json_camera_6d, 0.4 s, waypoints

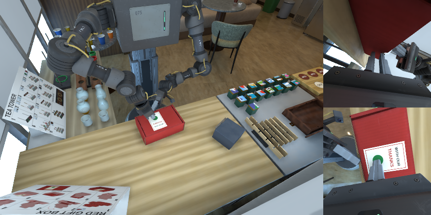R -48 50 898, 33 51 79, 44 66 -61, 0. L -56 18 968, -40 77 -50, 10 -50 -86, 13. Base. Camera 787, 1 -67 -74
{"right": {"position": [-0.048, 0.050, 0.898], "rotation": [0.836, -0.549, 0.003, 0.436, 0.660, -0.611], "gripper": 0.000}, "left": {"position": [-0.056, 0.018, 0.968], "rotation": [0.910, 0.396, -0.124, 0.101, -0.500, -0.860], "gripper": 0.013}, "base": [0.000, 0.000, 0.000]}

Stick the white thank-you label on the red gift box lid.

{"right": {"position": [-0.081, 0.027, 0.851], "rotation": [0.838, -0.546, 0.002, 0.440, 0.673, -0.595], "gripper": 0.000}, "left": {"position": [-0.019, -0.030, 0.975], "rotation": [0.912, 0.393, -0.120, 0.102, -0.499, -0.861], "gripper": 0.013}, "base": [0.000, 0.000, 0.000]}
